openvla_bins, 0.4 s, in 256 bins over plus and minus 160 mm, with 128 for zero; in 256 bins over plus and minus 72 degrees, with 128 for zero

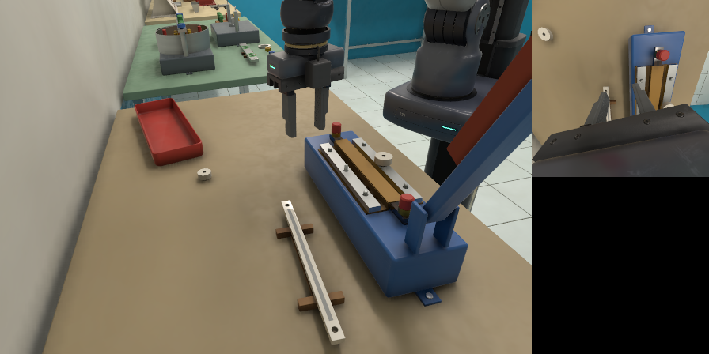R 66 -86 610, 5 84 54, 90 -28 34, 45. Base. Camera 399, -5 -84 -54

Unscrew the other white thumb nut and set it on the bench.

196 138 107 131 164 151 104 128 128 128
